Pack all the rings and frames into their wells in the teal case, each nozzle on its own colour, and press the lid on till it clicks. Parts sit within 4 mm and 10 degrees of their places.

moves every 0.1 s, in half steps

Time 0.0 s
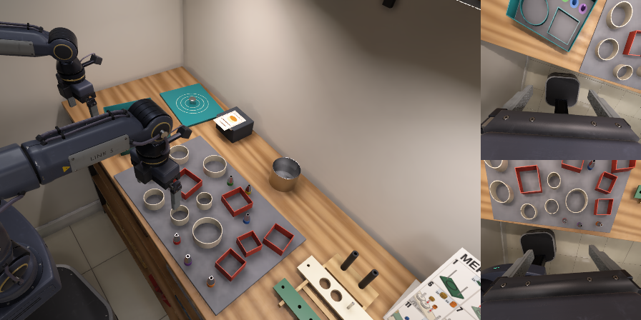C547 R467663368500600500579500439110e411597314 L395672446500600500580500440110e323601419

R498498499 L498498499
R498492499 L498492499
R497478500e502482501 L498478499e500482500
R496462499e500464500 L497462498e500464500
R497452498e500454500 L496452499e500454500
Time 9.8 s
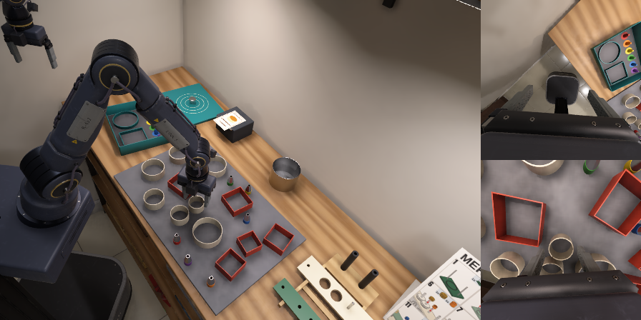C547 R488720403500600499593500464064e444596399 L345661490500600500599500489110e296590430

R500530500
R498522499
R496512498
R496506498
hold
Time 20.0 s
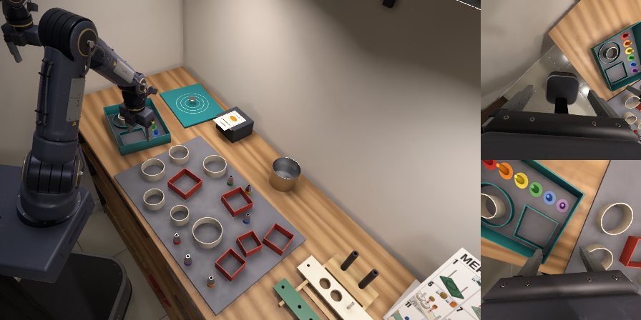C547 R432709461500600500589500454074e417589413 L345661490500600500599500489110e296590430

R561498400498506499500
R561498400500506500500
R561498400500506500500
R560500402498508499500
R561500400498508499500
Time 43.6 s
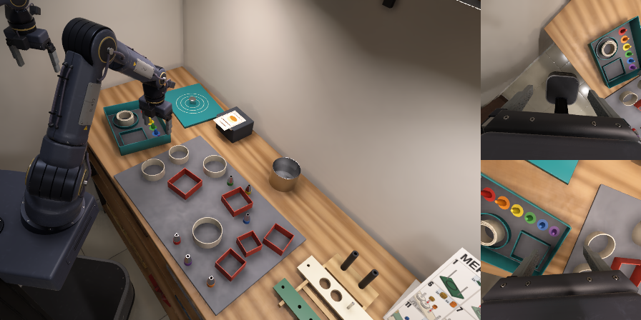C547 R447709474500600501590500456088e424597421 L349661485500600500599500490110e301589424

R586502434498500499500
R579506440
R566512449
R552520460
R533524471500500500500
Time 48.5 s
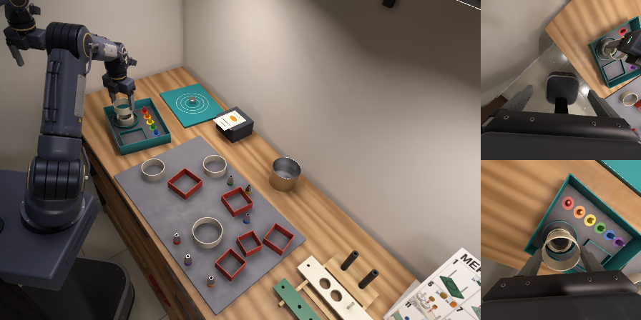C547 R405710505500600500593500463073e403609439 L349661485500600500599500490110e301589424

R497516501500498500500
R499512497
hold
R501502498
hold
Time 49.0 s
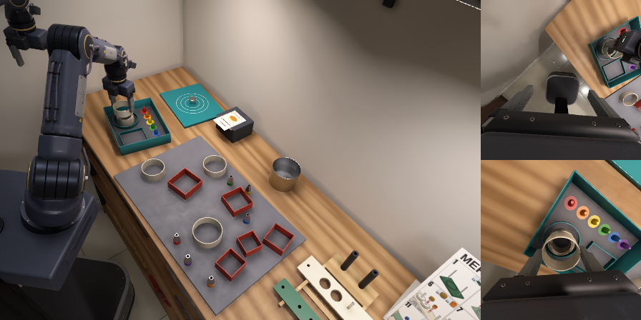C547 R404713506500600500593500464073e403610440 L349661485500600500599500490110e301589424

hold
hold
R499510497
R499524497
R501532498
R501534498
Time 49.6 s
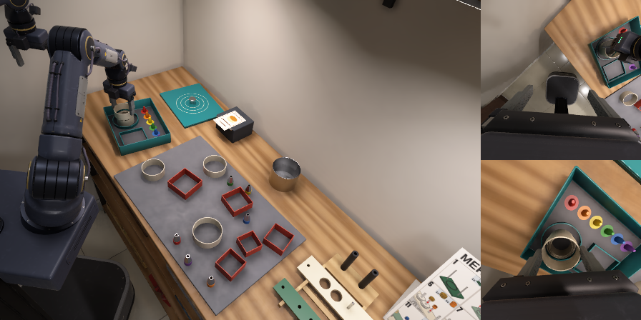C547 R405717506500600500593500464073e403612442 L349661485500600500599500490110e301589424

R501536498
R502536496
R501524498
R499516497
hold
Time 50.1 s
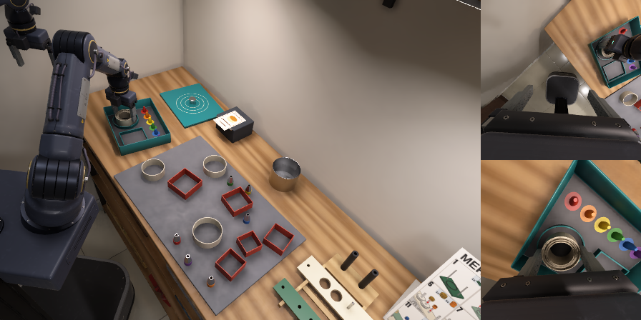C547 R405725506500600500593500464073e403616445 L349661485500600500599500490110e301589424

R499502497
hold
hold
R500498500500500500522
hold
hold
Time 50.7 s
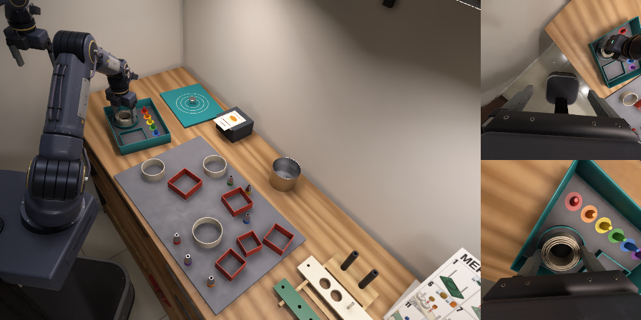C547 R405726506500600500593500464082e403617445 L349661485500600500599500490110e301589424

R499498497
hold
hold
R501496498
R501484498
R499468497
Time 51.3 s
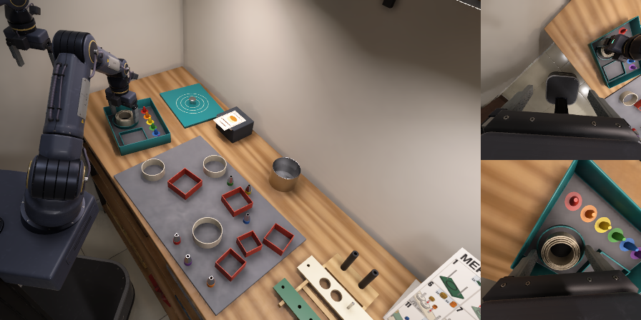C547 R405725506500600500593500464095e403616445 L349661485500600500599500490110e301589424

R500448496
R505436489
R518438471
R532452446
R546468424
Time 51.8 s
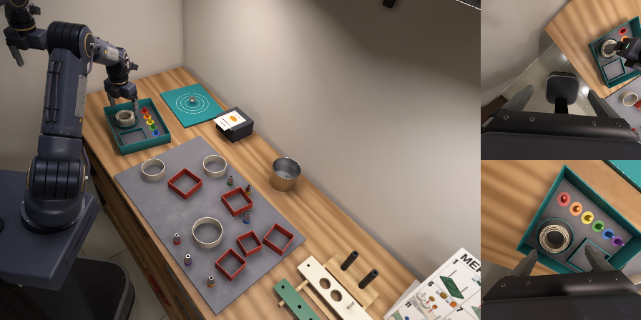C547 R408711500500600500593500464095e405606436 L349661485500600500599500490110e301589424

R554482413
R556492407500500500500
R556496407
R557498405
R558500408
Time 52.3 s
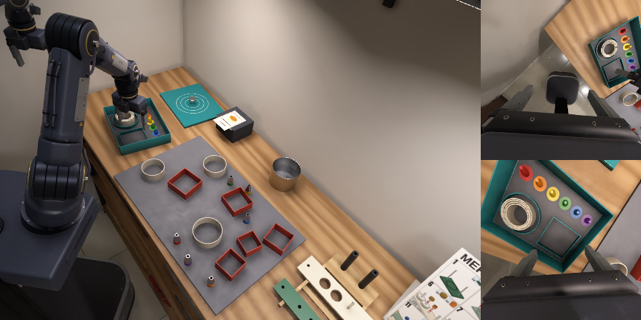C547 R423709476500600500593500464095e415594421 L349661485500600500599500490110e301589424

R559500406
R556498407
R556498407
R556500407
R551508414
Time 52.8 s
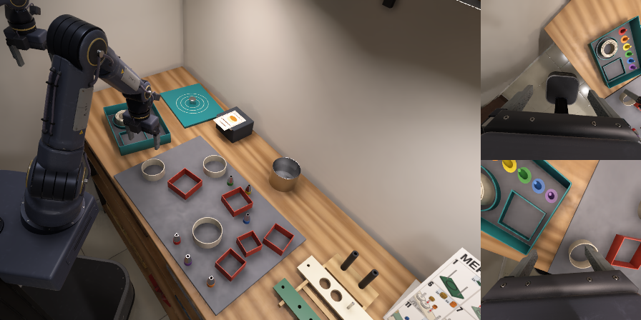C547 R438709452500600500593500464095e425589405 L349661485500600500599500490110e301589424

R546514424
R534520441
R523524460
R511524476
R504520491
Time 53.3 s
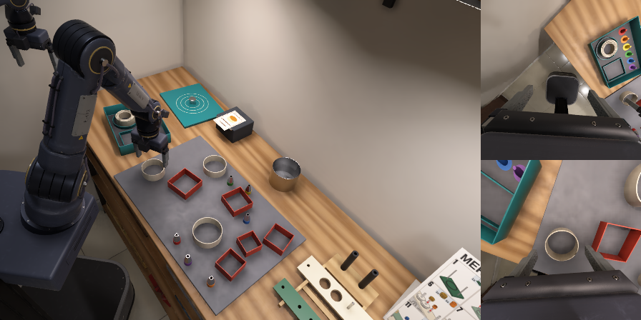C547 R446714439500600500593500464095e430589401 L349661485500600500599500490110e301590424

R500514496
R499508497
hold
hold
hold
R499510497
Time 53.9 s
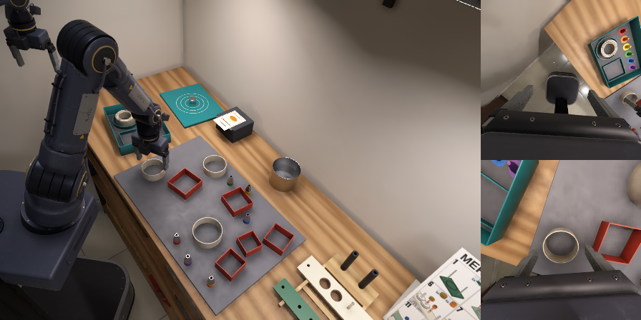C547 R446717438500600500593500464095e430590403 L349661485500600500599500490110e301589424

R497522497
R497530497
R497530497503500499500
R499524497
R499514497
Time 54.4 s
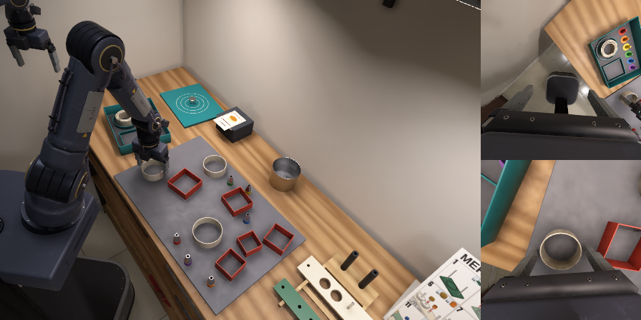C547 R446724438500600501593500464095e432593409 L349661485500600500599500490110e301589424

R498506499
hold
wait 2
R498498499500500500481
hold
hold
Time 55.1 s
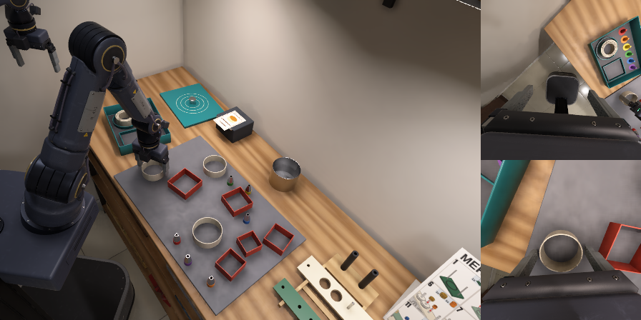C547 R446725438500600501593500464092e432594410 L349661485500600500599500490110e301589424

hold
hold
hold
R501490498
R499476497
R498454499
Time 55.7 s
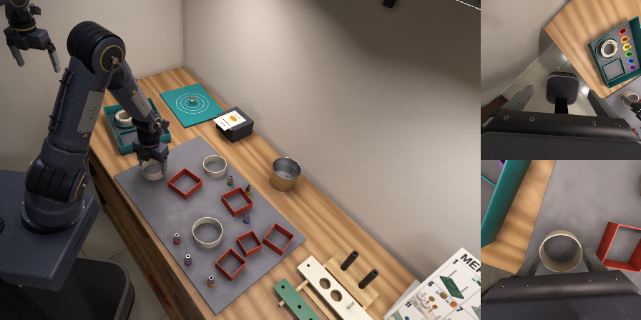C547 R446723438500600501593500464079e432592408 L349661485500600500599500490110e301589424

R498432499
R494426508
R482432525
R466450548e476492495
R452466575
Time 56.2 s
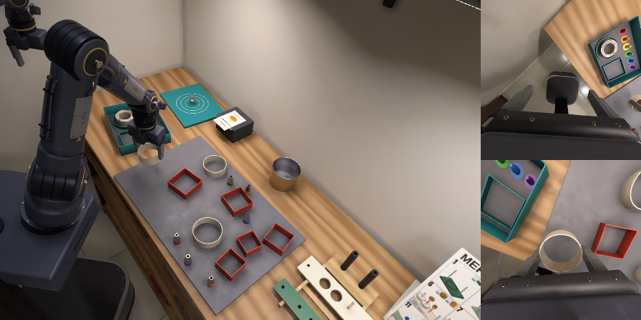C547 R443707443500600501593500464079e427587396 L349661485500600500599500490110e301590424

R441482589
R439492593
R439498593
R440498591
R439498593
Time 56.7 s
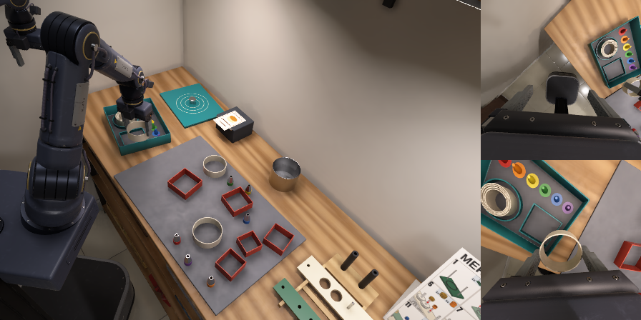C547 R428704468501600500593500464079e418590413 L349661485500600500599500490110e301589424

R438498595
R441500594
R442500592
R440504591
R445510585
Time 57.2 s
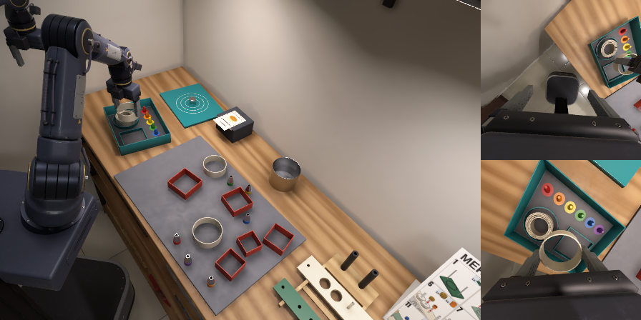C547 R412705493501600500593500464079e408600429 L349661485500600500599500490110e301589424

R455518567
R468526549
R479528530
R491524514
R498518504
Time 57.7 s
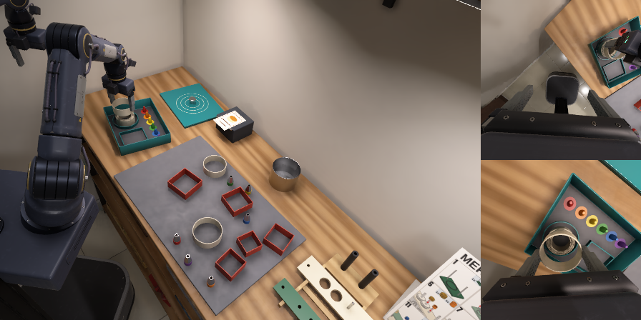C547 R405711506500600500593500464079e403609439 L349661485500600500599500490110e301589424

R501512498
hold
R499500497
hold
hold
R499512497
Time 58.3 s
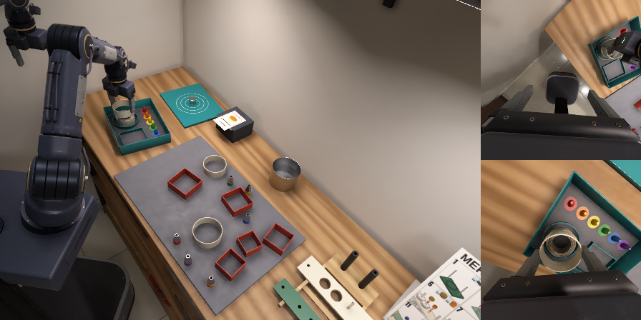C547 R405713506500600501593500464079e403610440 L349661485500600500599500490110e301589424

R500524496
R500532496
R499534497
R501536498
R501536498
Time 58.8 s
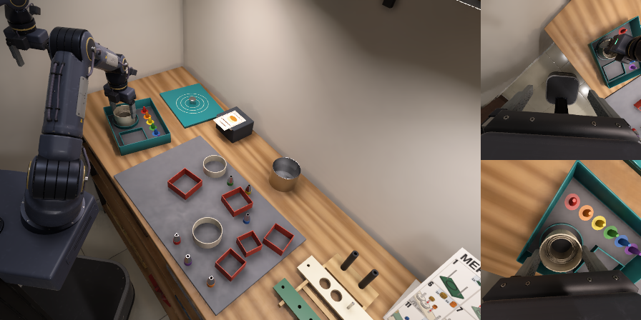C547 R405721505500600501593500464079e403614443 L349661485500600500599500490110e301589424

R501528498
R499516497
hold
R499500497
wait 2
R500498500500500500522
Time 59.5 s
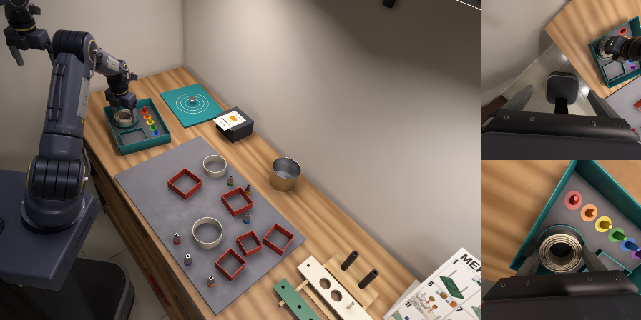C547 R405726505500600501593500464079e403616445 L349661485500600500599500490110e301589424

hold
hold
R499498497
hold
hold
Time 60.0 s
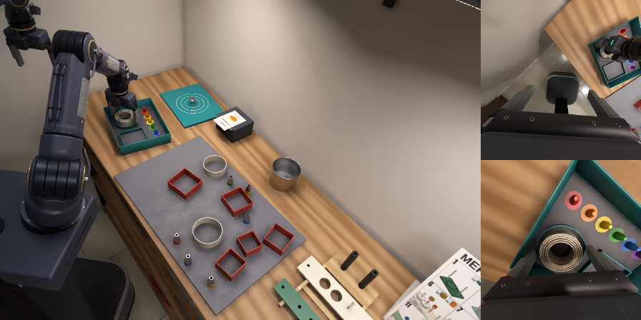C547 R405726505500600501593500464101e403616445 L349661485500600500599500490110e301589424

R501492498
R501478498
R502458496
R503440495
R517434488
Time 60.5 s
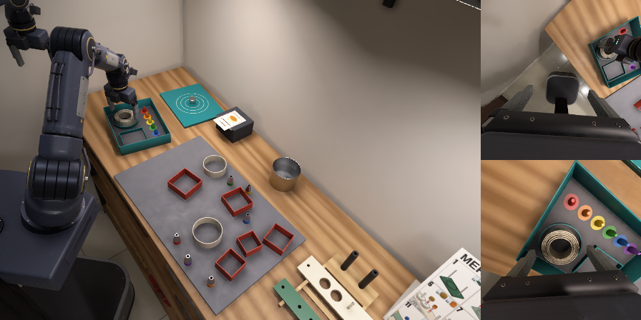C547 R405718505500600501593500464101e403612442 L349661485500600500599500490110e301589424

R538444476
R562460462
R582474452
R592488445
R592496444
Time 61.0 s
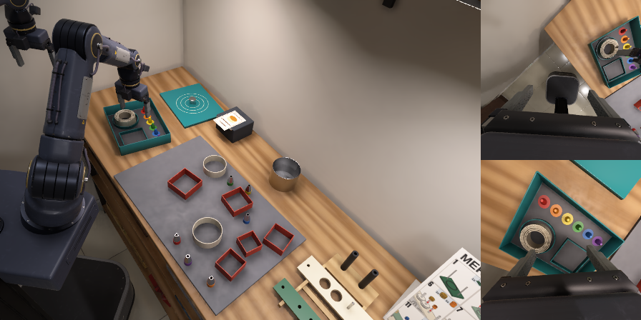C547 R422709495500600501593500464101e413603432 L349661485500600500599500490110e301589424

R592498445e541484473
R595498443
R592498444
R592498444
R594498445
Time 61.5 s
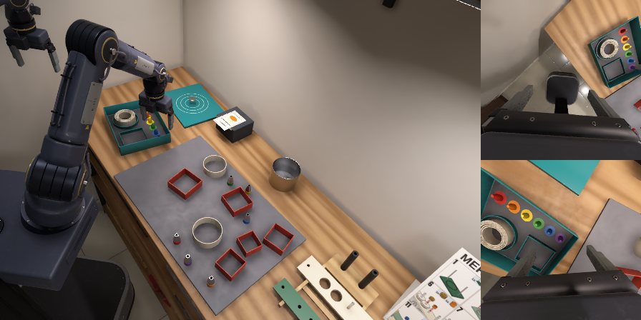C547 R446709481500600501593500464101e425599424 L349661485500600500599500490110e301589424

R594498445
R595498443
R591498443
R590498445
R592498445498502499500
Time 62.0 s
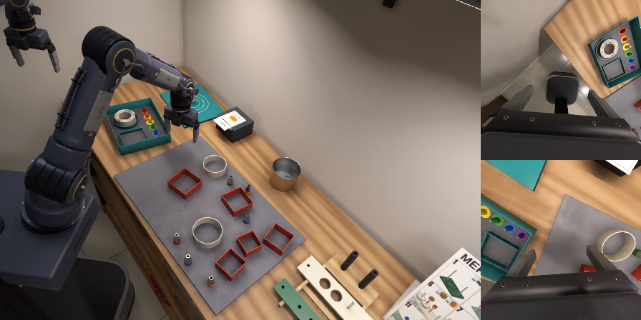C547 R471709466500600501593500464101e436599417 L349661485500600500599500490110e301589424

R592500445
R592500445
R586504447
R581508449
R562516461
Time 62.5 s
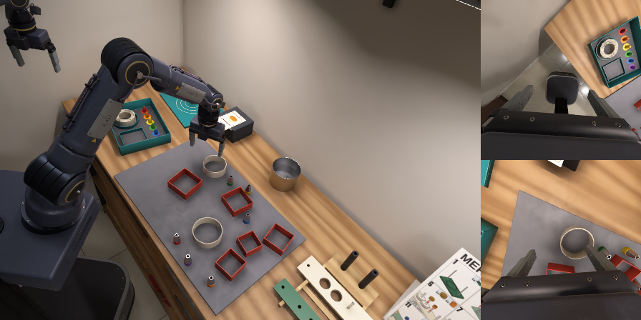C547 R494710453500600500593500463101e446603413 L349661485500600500599500490110e301589424

R547522471
R528526482
R511522490
R503516495
R499508497
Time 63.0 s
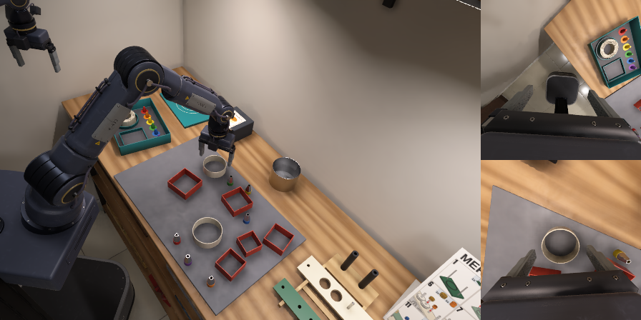C547 R501716448500600500593500463101e451607414 L349661485500600500599500490110e301589424

R498504499
hold
hold
hold
R495508497
R493520497
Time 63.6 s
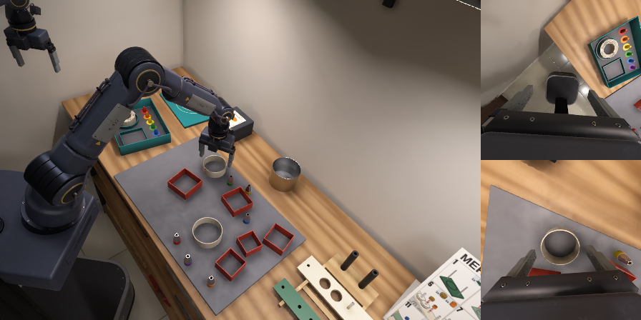C547 R501717448500600500593500463101e452608414 L349661485500600500599500490110e301589424

R495530497
R499528497
R499522497
R498514499502500501500
hold
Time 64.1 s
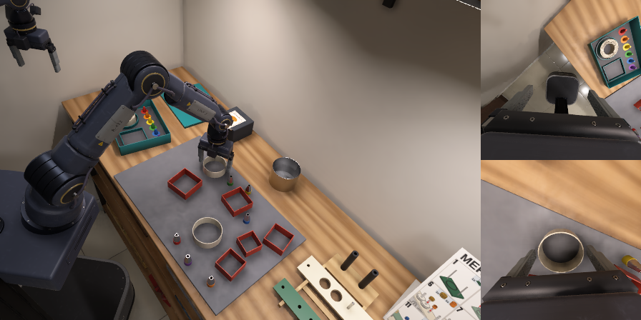C547 R501724448500600500593500464101e454611416 L349661485500600500599500490110e301589424

hold
hold
hold
R499498497500500500481
hold
hold
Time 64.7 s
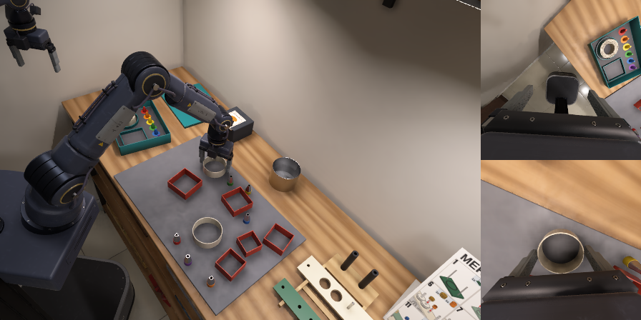C547 R501725448500600500593500464088e454611416 L349661485500600500599500490110e301589424

R496498498
hold
hold
R498496499
R498482499
R498466499
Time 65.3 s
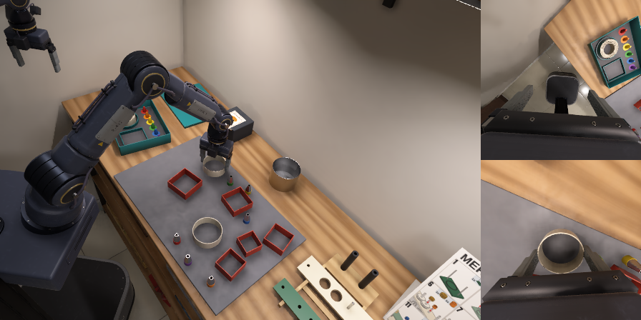C547 R501723448500600500593500464086e454611416 L349661485500600500599500490110e301589424

R497444497
R494428499
R481426509
R462438520
R438458533
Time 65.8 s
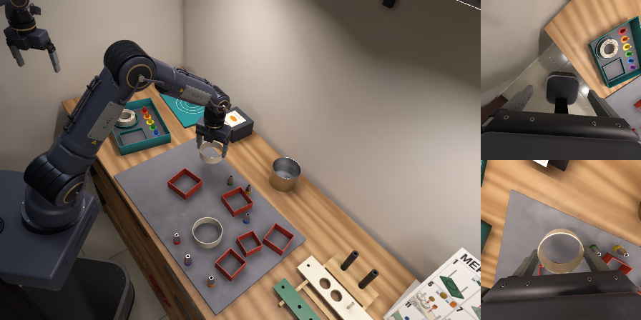C547 R496706451500600501593500463086e448602411 L349661485500600500599500490110e301589424

R417472545e456478510
R405486553
R402494554
R402498554
R400498555500498500500
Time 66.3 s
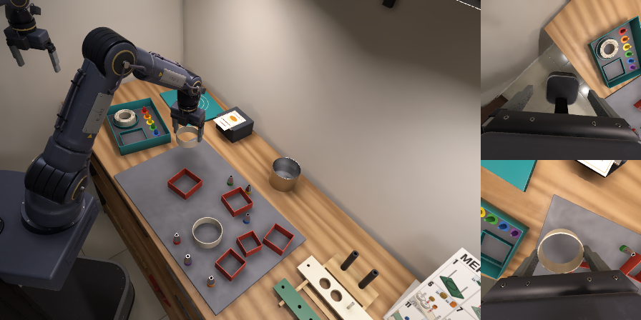C547 R472704465500600500593500463086e437598414 L349661485500600500599500490110e301590424

R400498555
R402498554
R404498555
R401498556
R404498555
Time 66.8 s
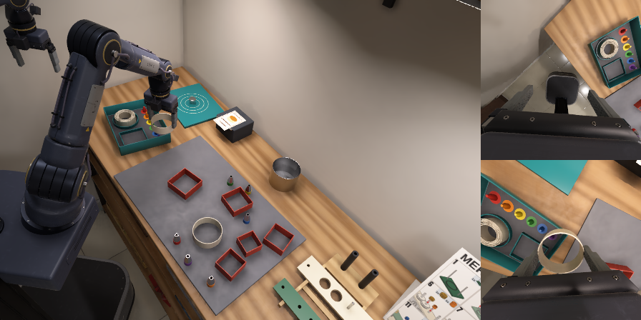C547 R446704481500600500593500464086e426597421 L349661485500600500599500490110e301590424

R402498554
R403498552
R405498553
R404500555
R402502554
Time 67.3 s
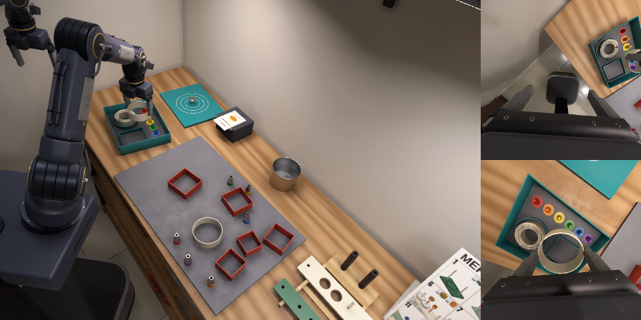C547 R422704495500600500593500464086e415601430 L349661485500600500599500490110e301590424

R408508550
R420514544
R441522532
R459528523
R480526510
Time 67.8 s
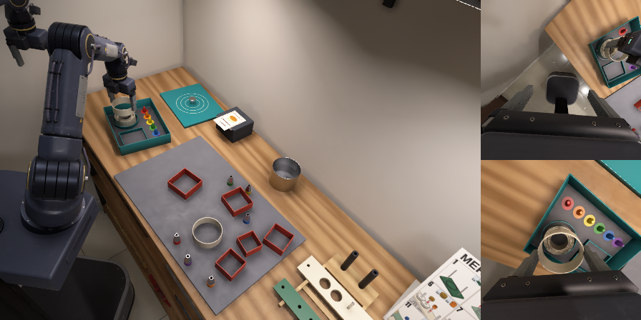C547 R405710505500600500593500464086e405608438 L349661485500600500599500490110e301590424

R492520503
R496514498
R499510497
hold
hold
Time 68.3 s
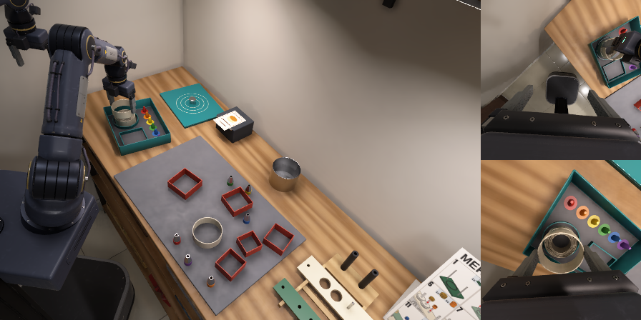C547 R405713505500600500593500464086e404610440 L349661485500600500599500490110e301590424

hold
R501510498
R500524500
R500534500
R500534500
R501534498
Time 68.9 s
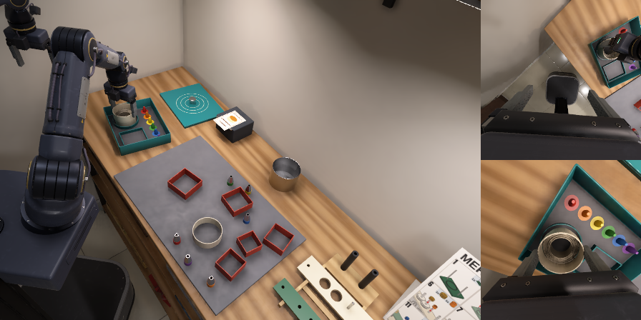C547 R405719506500600500593500464086e404613443 L349661485500600500599500490110e301590424

R499534497
R499526497
R501518498
R501508498
hold
